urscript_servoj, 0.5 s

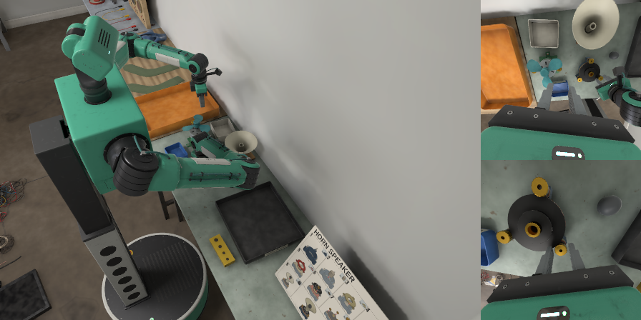R joints 61 3 -110 90 59 -70 -107, 396 94 872, 0 0 -100, 41 -91 0, 31. L joints 64 60 -72 119 76 -92 -138, 490 292 1121, 0 1 -100, -26 -96 -1, 31. Torso joints 853. Base. Camera 32 -954 2183, 31 59 -75, 88 -47 0
servoj([1.0665, 0.0564, -1.9228, 1.5630, 1.0334, -1.2272, -1.8691]) # right
rq_move(182) # right
servoj([1.1171, 1.0498, -1.2583, 2.0815, 1.3285, -1.6077, -2.4165]) # left
rq_move(182) # left
set_torso([0.853])
set_base([0.000, 0.000, 0.0000])

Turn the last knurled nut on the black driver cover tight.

servoj([1.1835, 0.0054, -2.0659, 1.5649, 1.1356, -1.1016, -2.8175]) # right
